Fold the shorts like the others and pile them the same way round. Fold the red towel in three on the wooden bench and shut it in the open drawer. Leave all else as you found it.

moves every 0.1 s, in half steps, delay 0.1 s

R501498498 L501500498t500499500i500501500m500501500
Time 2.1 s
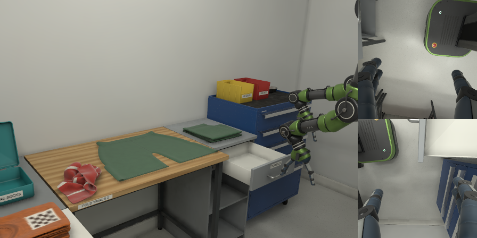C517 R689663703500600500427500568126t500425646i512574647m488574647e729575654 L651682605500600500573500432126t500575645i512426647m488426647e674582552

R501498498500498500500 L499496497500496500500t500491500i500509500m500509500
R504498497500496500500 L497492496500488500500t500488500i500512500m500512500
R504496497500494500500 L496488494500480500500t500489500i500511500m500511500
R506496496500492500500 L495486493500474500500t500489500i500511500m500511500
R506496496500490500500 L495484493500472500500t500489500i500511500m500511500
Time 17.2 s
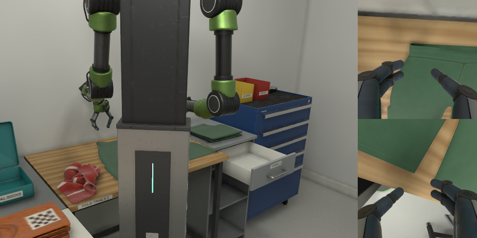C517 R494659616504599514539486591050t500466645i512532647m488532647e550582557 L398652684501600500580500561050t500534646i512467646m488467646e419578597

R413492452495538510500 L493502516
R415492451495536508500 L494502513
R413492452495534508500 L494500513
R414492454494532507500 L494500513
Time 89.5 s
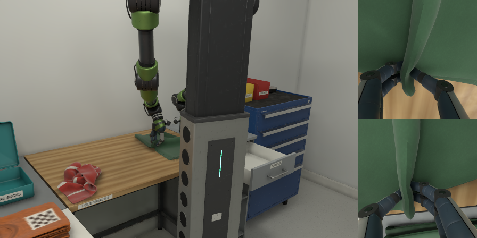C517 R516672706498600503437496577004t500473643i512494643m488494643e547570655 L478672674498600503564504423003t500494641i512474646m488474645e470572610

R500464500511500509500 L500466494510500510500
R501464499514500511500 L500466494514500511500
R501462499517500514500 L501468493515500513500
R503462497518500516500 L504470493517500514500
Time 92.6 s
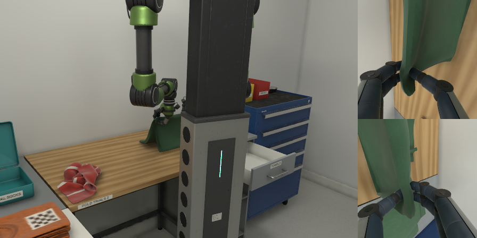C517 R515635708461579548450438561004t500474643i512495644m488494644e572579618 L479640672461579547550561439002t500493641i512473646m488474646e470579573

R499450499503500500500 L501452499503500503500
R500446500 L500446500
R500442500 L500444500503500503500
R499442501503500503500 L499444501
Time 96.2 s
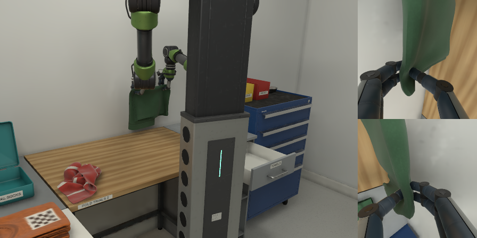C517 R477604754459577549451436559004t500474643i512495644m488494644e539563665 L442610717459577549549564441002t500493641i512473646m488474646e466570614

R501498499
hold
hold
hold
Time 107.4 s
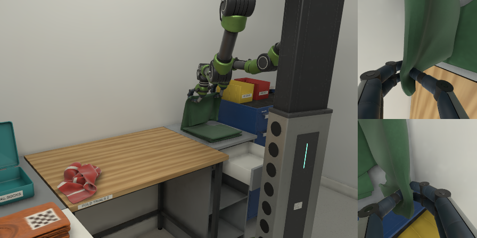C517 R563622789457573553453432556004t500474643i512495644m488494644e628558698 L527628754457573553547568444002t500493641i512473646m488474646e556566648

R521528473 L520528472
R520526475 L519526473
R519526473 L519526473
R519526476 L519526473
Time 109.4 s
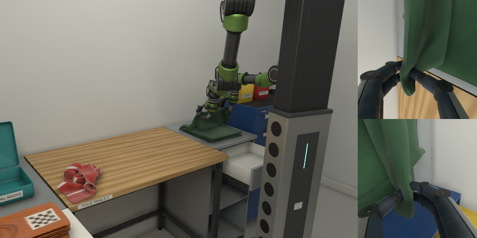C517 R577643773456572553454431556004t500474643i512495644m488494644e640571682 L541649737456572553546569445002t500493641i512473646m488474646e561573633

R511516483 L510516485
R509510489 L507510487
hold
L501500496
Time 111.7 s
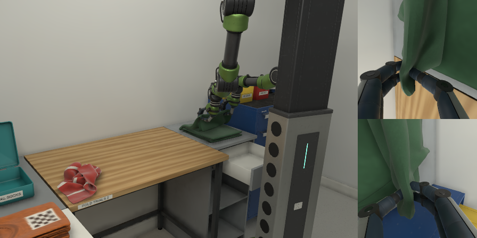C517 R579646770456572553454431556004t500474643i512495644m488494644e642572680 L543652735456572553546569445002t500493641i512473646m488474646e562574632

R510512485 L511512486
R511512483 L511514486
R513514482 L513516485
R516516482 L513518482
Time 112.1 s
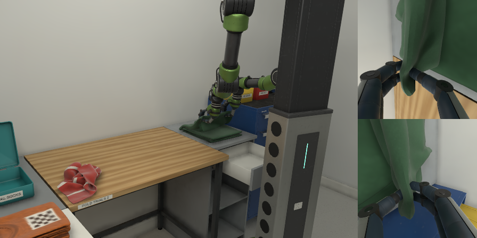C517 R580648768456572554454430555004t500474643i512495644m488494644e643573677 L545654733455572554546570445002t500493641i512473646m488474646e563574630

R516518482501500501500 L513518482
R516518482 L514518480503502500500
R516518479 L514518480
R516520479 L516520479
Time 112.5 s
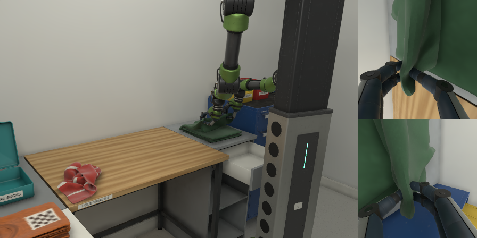C517 R583651765455571554454430555004t500474643i512495644m488494644e645574675 L547657730455571554545570445002t500493641i512473646m488474646e563575628

R516520479 L514520480501500501500
R516520479 L516520479
R517520478501500501500 L516520479
R517520478 L516520479
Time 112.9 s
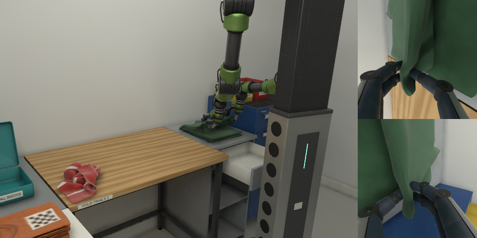C517 R585654763455571554455430555004t500474643i512495644m488494644e646575673 L549660728455571555545571445002t500493641i512473646m488474646e564576627

R517520478 L516520479501500501500
R517520478503500500500 L516520479
R516520479 L516520479
R516518482 L516520479503500500500
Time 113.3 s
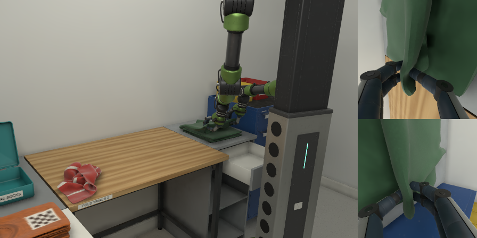C517 R588658759455570555455429554004t500474643i512495644m488494644e649576669 L552664725455570555544571446002t500493641i512473646m488474646e564576625

R514518480501500501500 L514520480
R516518479 L514518480
R514516480 L513516479501500501500
R516512482 L513514479
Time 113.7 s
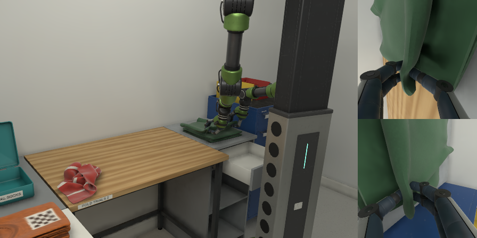C517 R590662756455570556455428553004t500474643i512495644m488494644e651577667 L554668722455570556544572447002t500493641i512473646m488474646e565577623

R516512482 L513512482
R514510483 L513510482
R511508486 L511510483
R509504489
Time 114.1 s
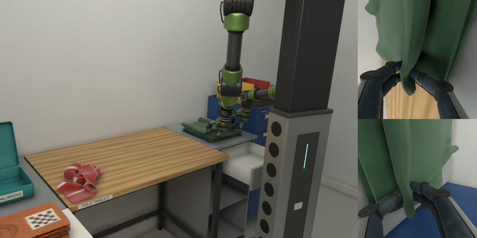C517 R593664754454569556455428553004t500474643i512495644m488494644e652578664 L556670719454569556544572447002t500493641i512473646m488474646e565577621

L504504493
hold
hold
hold
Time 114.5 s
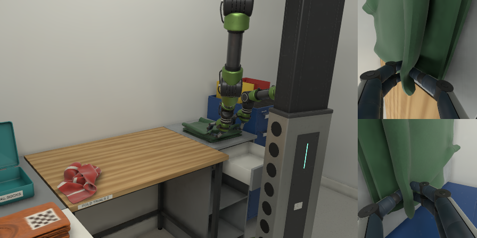C517 R593664753454569556455428553004t500474643i512495644m488494644e653578664 L557670718454569556544572447002t500493641i512473646m488474646e565577621

R503498494 L503498494
R504498493501500501500 L506498492
R506498489 L507498487
R507498487 L509498486
R507498487 L510498485501500501500
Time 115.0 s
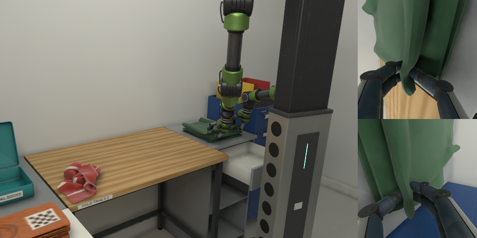C517 R594664752454569556456428553004t500474643i512495644m488494644e653578662 L558670717454569556544572447002t500493641i512473646m488474646e566577620

R507498487501500501500 L510498485
R509498489 L509498486
R507498490 L507498487
R504498493
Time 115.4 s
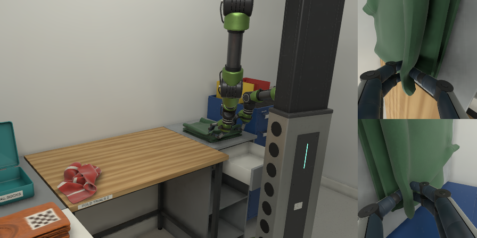C517 R595664750454568556456427553004t500474643i512495644m488494644e655578660 L559670715454569556544573447002t500493641i512473646m488474646e566578618

L504500493
hold
hold
hold
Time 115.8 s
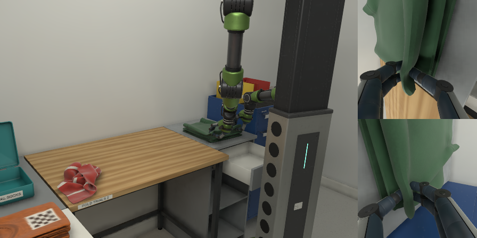C517 R595664750454568556456427553004t500474643i512495644m488494644e655578660 L560670714454569556544573447002t500493641i512473646m488474646e566578617

R501500496 L499494499t500488492
R504502493500498503500t500514497i500498497m500498497 L497490503501498501500t500497496i500514496m500512497
R506504492t500508500i500514501m500515501 L496486504t500515503i500509499m500508500
R507506490t500503502i500519502m500519502 L496486504t500526504i500505500m500504501
R507504490500500500500i500524502m500524502 L496484504t500525504
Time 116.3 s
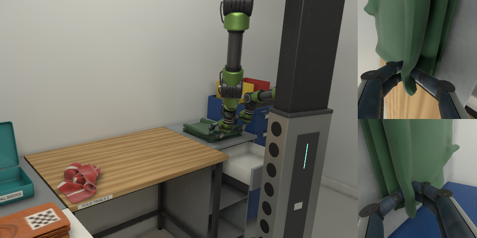C517 R596665749452568556457427552008t500477644i512502644m488503644e656579659 L559669715453568556544573448007t500502642i512477646m488478646e566578617

R507504490t500499502i500520502m500520502 L496484504t500523502i500500501
R507504490i500511501m500510501 L496486501t500519502
R507504490i500503500 L497488500t500516501
R507502490 L499492496t500513502
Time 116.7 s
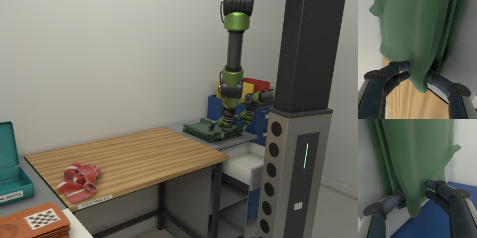C517 R597666748453568556457427552029t500477646i512523647m488523647e656579658 L559666716453568556544574448028t500523644i512478647m488478647e565578617

R507498490t500500499i500499500m500499500 L503496492
R510496487 L507498487t500507502
R511494483 L511498483t500505502
R516492479 L514496477
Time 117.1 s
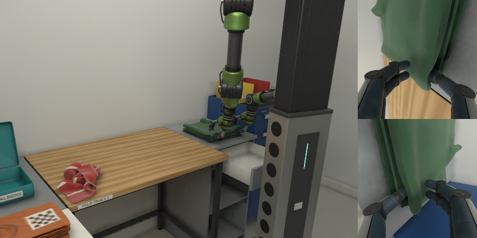C517 R598666746453568556457427552028t500477645i512522646m488522647e657579656 L559665715453568556544573448033t500528645i512478647m488478647e565578615

R517490478 L517496475t500503501
R520490475 L521494470t500501501
R523490469 L524490470t500494499
R526490466 L524490468t500493499
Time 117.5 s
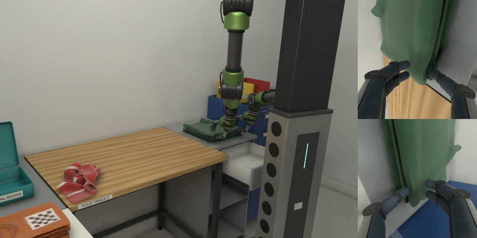C517 R601665743453568556457427552028t500477645i512522646m488522647e660579651 L562665712453568556544573448035t500530647i512478647m488478647e565579611

R526490466 L524488468t500494499
R524488468 L526488466
R526490466 L526490466
R526490466 L527488468
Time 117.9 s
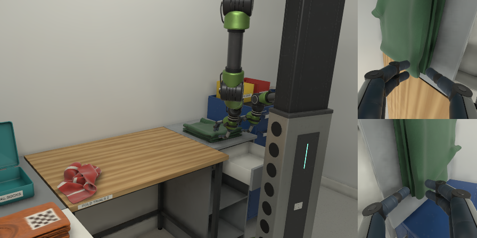C517 R605663738453568556457427552028t500477645i512522646m488522647e664579645 L566663707453568556544573448029t500524646i512478647m488478647e565579606

R524490468 L524490468
R517492478 L517492478
hold
hold
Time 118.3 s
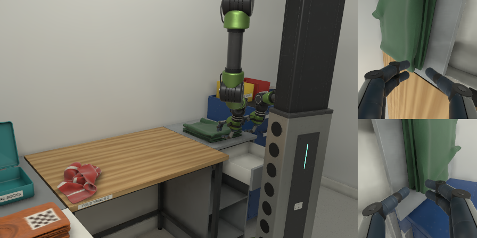C517 R609662733453568556457427552028t500477645i512522646m488522647e666579641 L570661702453568556544573448028t500524646i512478647m488478647e564579603

hold
hold
hold
R493480501t500503500i500496500m500496500 L497482486499498496500t500504500i500496500m500496500
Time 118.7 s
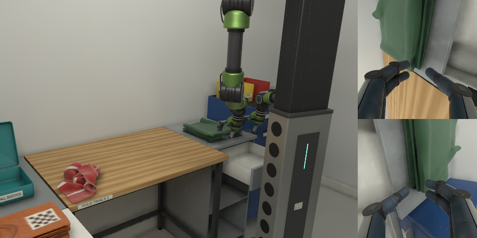C517 R609662733453568556457427552028t500477645i512522646m488522647e666579641 L570662702453568556544573448028t500524646i512478647m488478647e564579603

R486460506499500499500t500504500i500495500m500495500 L495466474499494493500t500511500i500489500m500489500
R474442511t500504500m500495500 L490452467500492489500t500510500
R469436514497500497500t500504500i500495500m500495500 L488446465500490486500
R463436517497500497500t500504500i500495500m500495500 L483442463499490484500
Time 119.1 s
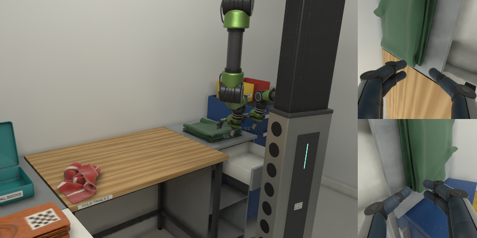C517 R607656734453569556456427553020t500481645i512518646m488517647e666579642 L569656699454570555548571449047t500533646i512469647m488469647e562579597

R457438519497502497500t500504500i500495500m500495500 L478440463499488484500
R452440522497502497500t500504500i500495500m500495500 L469438466500486483500
R446444525496500496500t500504500i500495500m500495500 L463438469503482483500
R439446529t500504500i500495500m500495500 L456438470503480483500
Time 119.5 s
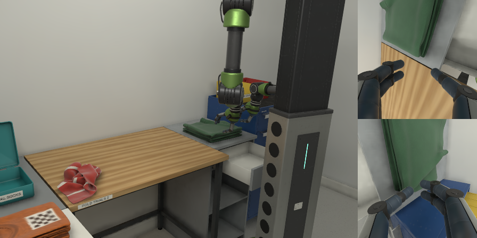C517 R600646738455571555455429555009t500485645i512512647m488512647e663579647 L565647693458575551558566452050t500534646i512467647m488467647e560579589

R430448532496500496500t500504500i500495500m500495500 L451438470502478482500
R422450535t500504500i500495500m500495500 L446438471503476480500
R416450538496500496500t500504500i500496500m500496500 L441438471503476480500
R412454539t500504501 L437440473503474480500
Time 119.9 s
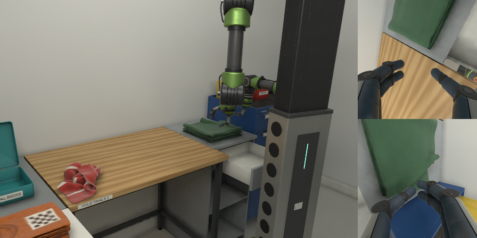C517 R588638743456573553454431556000t500490645i512506647m488506647e656579657 L557637688460579547571559461050t500534646i512467647m488467647e562578582

R411456540494500497500i500499500m500499500 L435440474503474480500
R409458542494500497500t500505498i500495498m500495498 L437440475503474480500
R409460545494500497500t500511494i500491496m500491496 L438442477503474480500
R413464543496500496500t500515492i500488494m500488494 L441444477503474480500
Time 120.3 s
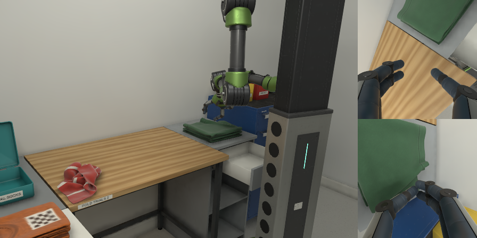C517 R574631750458575551452434558000t500494645i512504646m488503646e644576668 L547628684463582543582551473050t500534646i512467647m488467647e566577579

R418468542496500496500t500513493 L445446478503474480500
R423470539496500496500t500507496i500494497m500494497 L449450480504472482500
R428472538494500497500t500499500i500499500m500499500 L453452481504470482500
R432474536494500497500i500500501m500501500 L456454481506468483500
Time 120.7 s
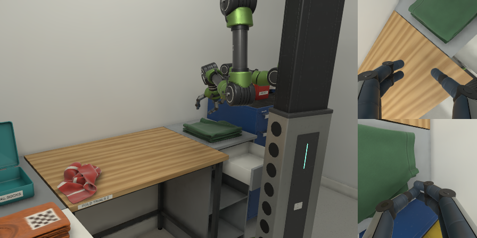C517 R560626757460577549451436559000t500496644i512502645m488502646e632569679 L538619681467586540590541487050t500534646i512467647m488467647e570577581

R435476536494500497500i500499500 L461456483506468483500
R439478535494498497500i500499500 L462460484506470483500
R443480533496498496500i500499499m500499499 L466462486504472484500
R447482529496500496500m500499500 L468466487504472484500
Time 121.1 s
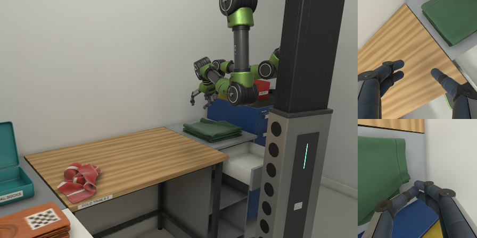C517 R549623763461579547449439561000t500494644i512503646m488503646e622561688 L531612678469588537595532504050t500534646i512467647m488467647e572577583

R452484528496500496500 L472468488503474486500
R456486527m500498500 L473470490503476486500
R460488525496500499500 L479474490503478489500
R474490517 L487482493
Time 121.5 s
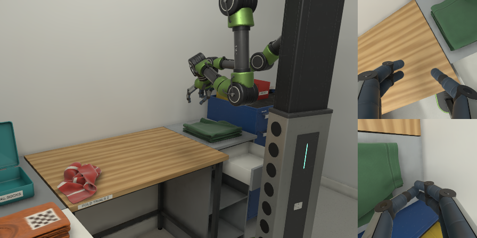C517 R541621768463581545448442562000t500494644i512503646m488503646e613551695 L526607676471590534595523518050t500534646i512467647m488467647e573578586

L494490494501492496500
R499496501
hold
hold
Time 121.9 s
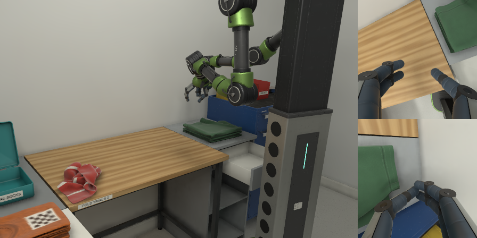C517 R538620770463582544448443563000t500494644i512503646m488503646e611548697 L525606676472590533595521523050t500534646i512467647m488467647e573578586

hold
R503502497 L503502500
R503510497e499508501 L501510501e497512503
R503524497e499522501 L501524499e497526503
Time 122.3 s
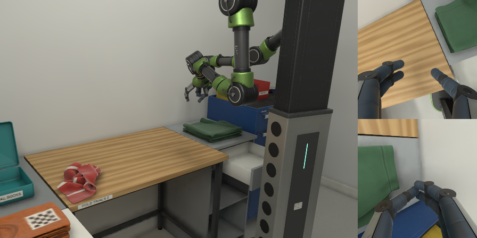C517 R538621770463582544448443563000t500494644i512503646m488503646e611548697 L525606676472590533595521523050t500534646i512467647m488467647e573578586

R503540497e497538503 L501540499e499542501
R501552499e496544504 L501554499e500550500
R501562499e496546504 L501562499e501554499
R501560499e496548504 L501560499e500554500
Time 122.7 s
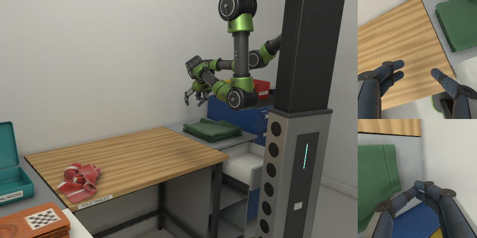C517 R538629769463582544448443563000t500494644i512503646m488503646e611554697 L525614676472590534595521523050t500534646i512467647m488467647e573585586

R504556499e497550503 L503558497e500554500
R504552499e497550503 L503554497e499554501
R504552499e497550503 L503554497e499554501
R501552499e497550503 L503552500e497554503
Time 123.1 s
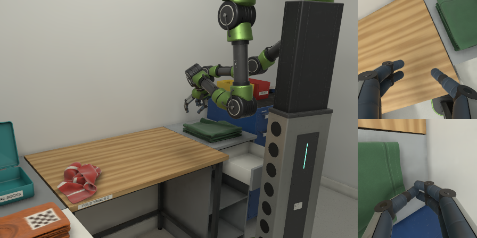C517 R538638769463582544448443563000t500494644i512503646m488503646e610563698 L525624676472590533595521523050t500534646i512467647m488467647e573594586

R501552499e497550503 L503552500e497556503
R501552499e497552503 L503552500e497556503
R501554499e499552501 L501554499e499556501
R503552497e499554501 L501554499e499556501
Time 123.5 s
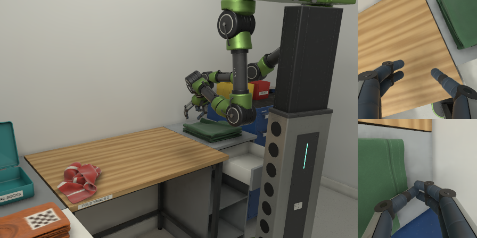C517 R538647769463582544448443563000t500494644i512503646m488503646e610572698 L525633676472590533595521523050t500534646i512467647m488467647e573603586

R503552497e499552501 L501552499e499556501
R503550497e499552501 L501552499e499554501
R501550499e497550503 L501552499e499554501
R503548500e499552501 L501548499e497556503
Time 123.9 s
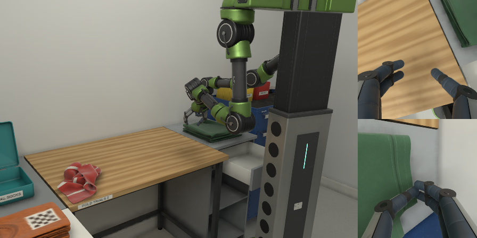C517 R538656769463582544448443563000t500494644i512503646m488503646e610581698 L525641676472590534595521523050t500534646i512467647m488467647e573612586

R503540500e500554500 L501540499e496556504
R503526500e500540500 L501524499e496540504
R503512497
hold
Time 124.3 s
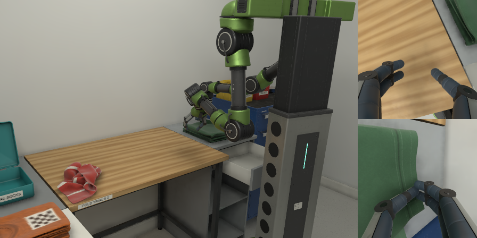C517 R538661770463582544448443563000t500494644i512503646m488503646e611588697 L525646676472590533595521523050t500534646i512467647m488467647e573619587

hold
hold
hold
R501504501
R503508503
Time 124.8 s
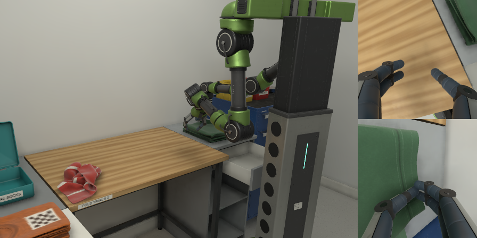C517 R538661769463582544448443563000t500494644i512503646m488503646e611588697 L525647676472590533595521523050t500534646i512467647m488467647e573619587

R504512504
R506512506
R507512507
R507510507
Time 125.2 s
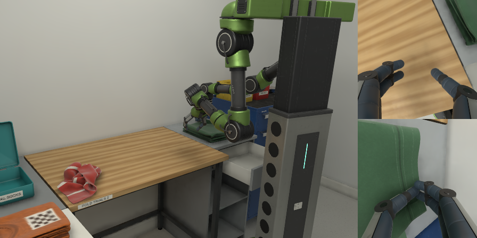C517 R538663770463582544448443563000t500494644i512503646m488503646e610587699 L525647676472590533595521523050t500534646i512467647m488467647e573619587

R510508507501500499500
R510506507
R513504507
R514502509
